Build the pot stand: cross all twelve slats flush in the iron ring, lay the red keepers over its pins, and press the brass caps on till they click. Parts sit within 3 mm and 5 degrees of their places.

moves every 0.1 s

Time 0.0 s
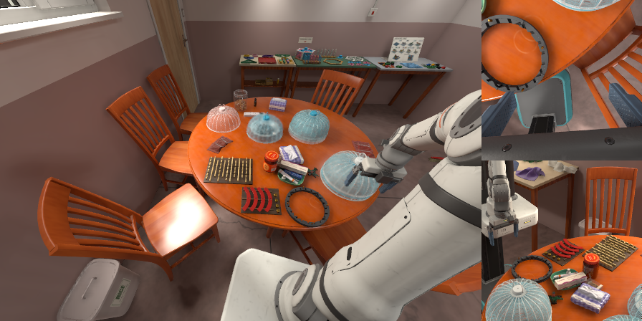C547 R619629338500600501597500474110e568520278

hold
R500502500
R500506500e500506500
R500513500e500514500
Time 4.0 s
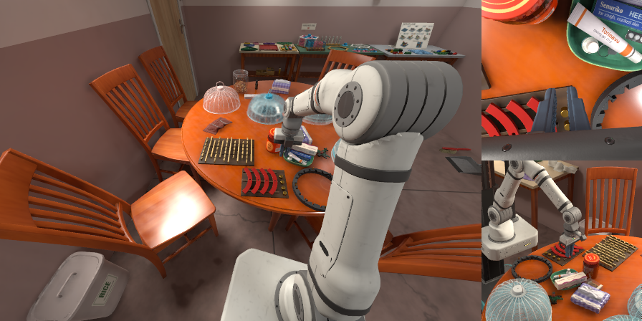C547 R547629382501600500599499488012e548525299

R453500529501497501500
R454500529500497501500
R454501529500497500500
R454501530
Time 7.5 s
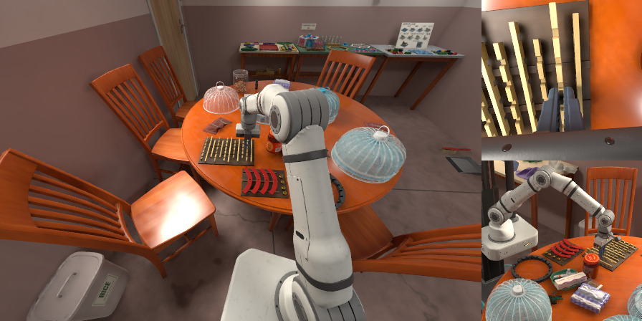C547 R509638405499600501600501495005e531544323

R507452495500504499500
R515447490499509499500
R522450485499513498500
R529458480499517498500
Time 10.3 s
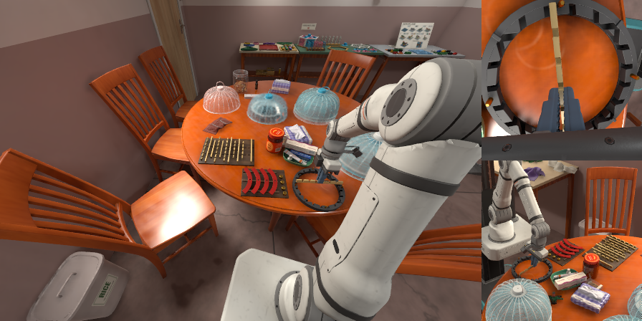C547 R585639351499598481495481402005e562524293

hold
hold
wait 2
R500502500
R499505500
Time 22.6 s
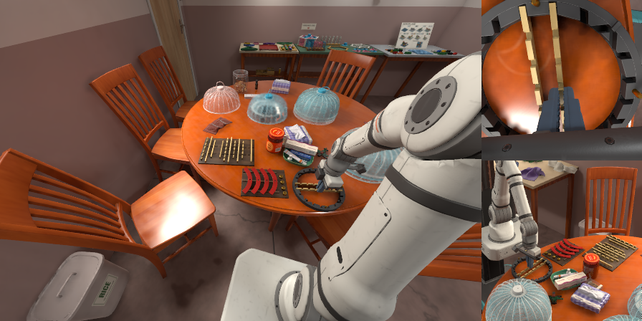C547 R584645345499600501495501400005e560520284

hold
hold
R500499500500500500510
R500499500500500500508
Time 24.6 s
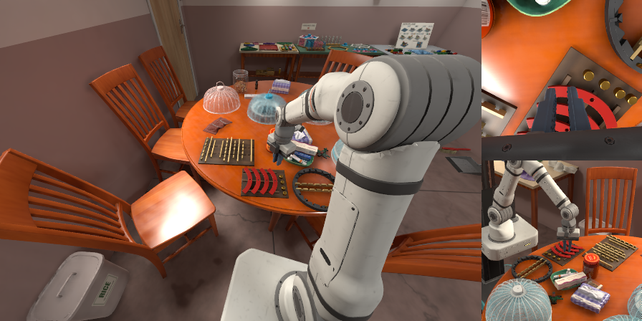C547 R539631372500600500561500421013e546522293

R457500526500482501500
R457500526500482501500
R457500527500481500500
R458500527501481500500
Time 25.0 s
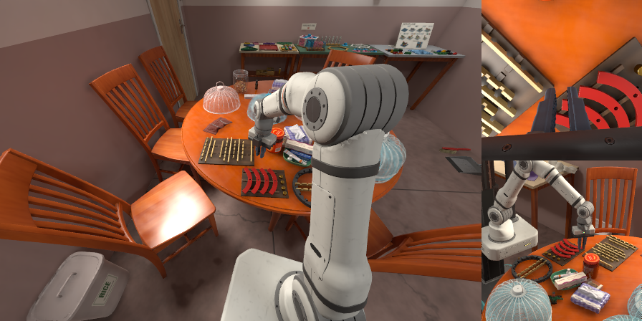C547 R521631383500600500580500440013e538527302

R457500526501481501500
R457500526500481501500
R457500526500481500500
R458500527500481500500
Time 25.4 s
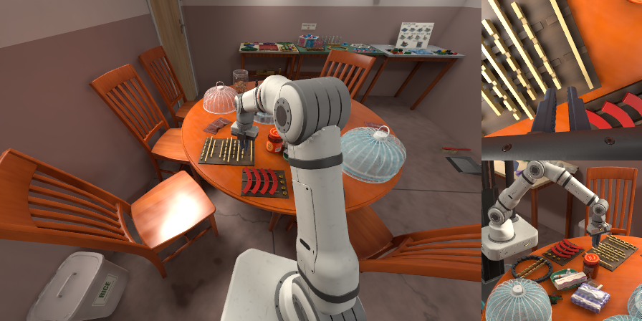C547 R503631394500600500593500463013e530535311

R458500526501482501500
R458501526501482501500
R460503524500483500500
R465505521500485500500
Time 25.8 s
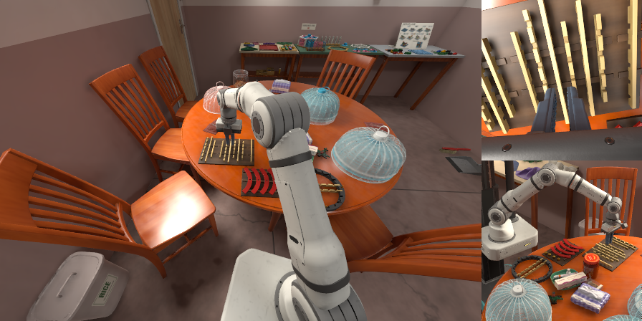C547 R486632404500600500599500488013e521545321

R477508514500490500500
R488509507501494501500
R496506503
hold
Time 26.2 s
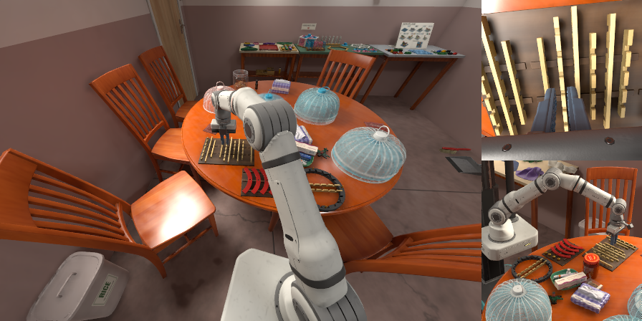C547 R481635407499600501600501496013e517551325

hold
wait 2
R500507500
R500515500
R500520500
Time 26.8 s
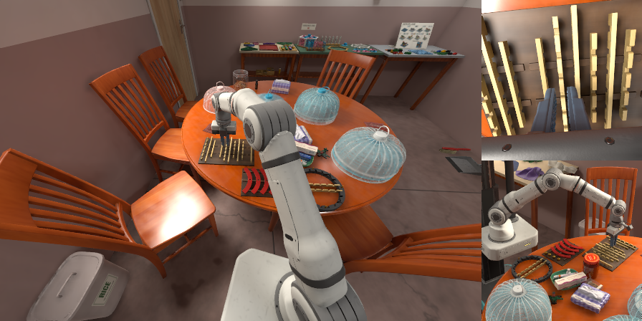C547 R481638407499600501600501495013e517551325

R500518500
R500514499
R500509499
hold
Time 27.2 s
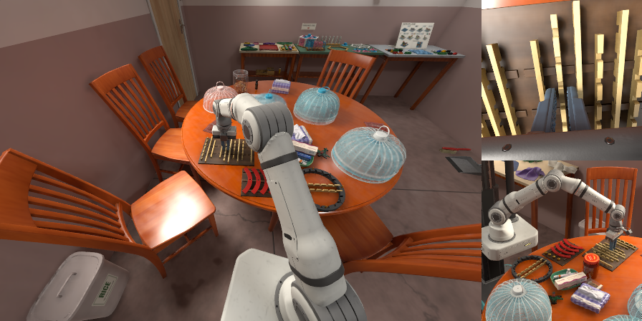C547 R481644407499600500600501495013e516553326

R500501500
R500500501500500500487
hold
R500499500
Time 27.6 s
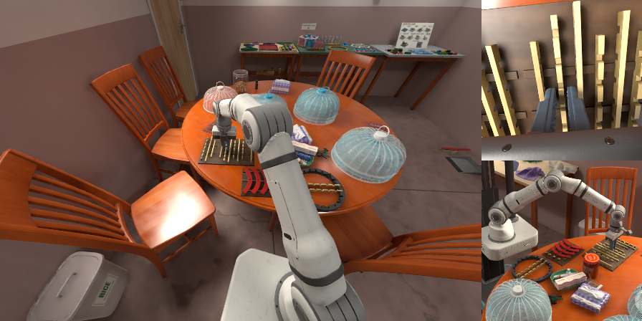C547 R481644407499600500600501495012e516553327

hold
hold
hold
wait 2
R500491500
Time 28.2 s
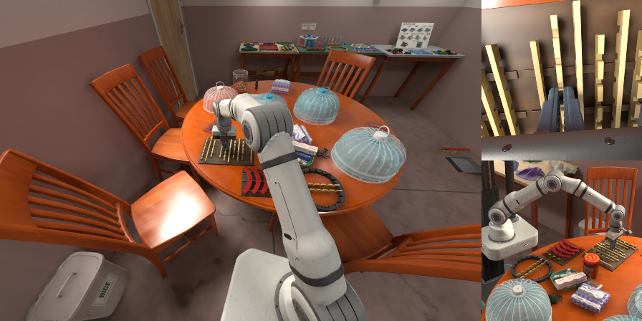C547 R481644407499600500600501495005e516553326

R502482498500501500500
R513476489500506499500
R526477479499513498500
R534483472499517498500
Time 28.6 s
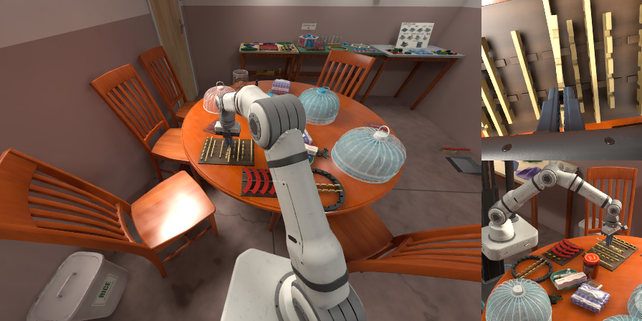C547 R488635401501600500599500483005e520546322

R537492469499518497500
R539498468499519497500
R539499468499519497500
R539499469499519498500
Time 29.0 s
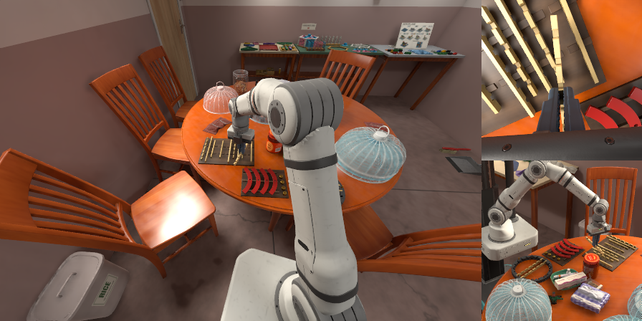C547 R504634388504600499591496458005e528535312

R538499470498519498500
R540499471498519498500
R541500472498518497500
R542500474498519497500
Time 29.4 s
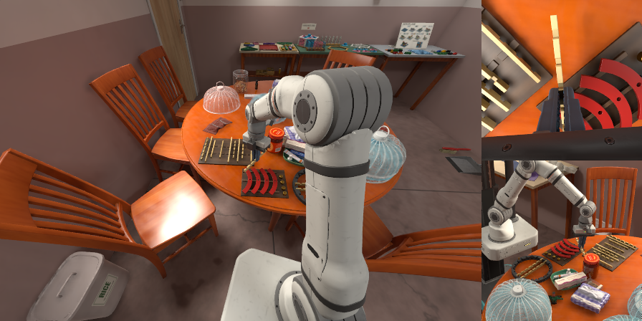C547 R521634377506600495576492435005e535528303

R543499476498519498500
R544499479498519498500
R545499481498519498500
R546500483498519498500
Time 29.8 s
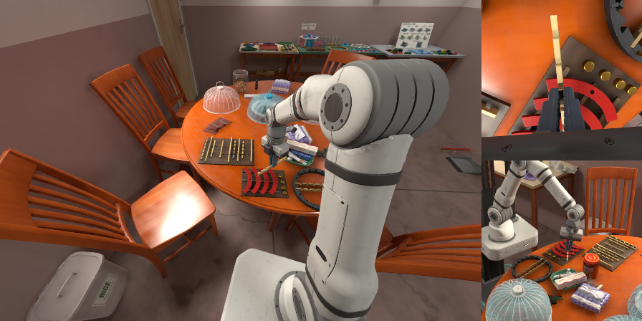C547 R539634368506599491555489417005e543524297

R547500484498518499500
R547500487497518499500
R547500489497519498500
R547500490497519498500
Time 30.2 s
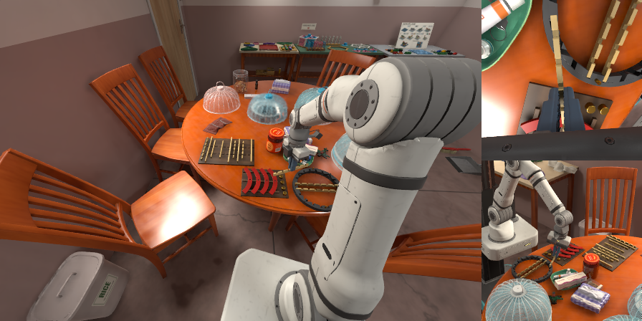C547 R559634363504599486531485406005e550523295

R547499490498519499500
R547499491498519499500
R546501491498518499500
R540508492498516499500
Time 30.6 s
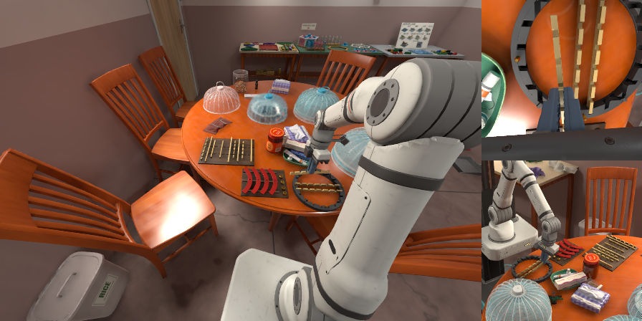C547 R578634360501598482505482402005e558524295

R533514493498513500500
R519517496499508500500
R507514499
R500508500500500499500
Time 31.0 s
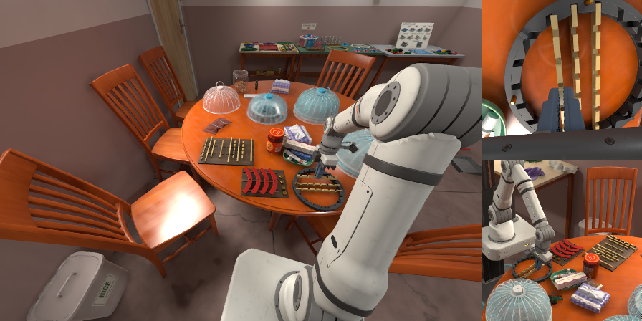C547 R585640358499598481495481402005e563526299

R499503500
hold
hold
R500502500
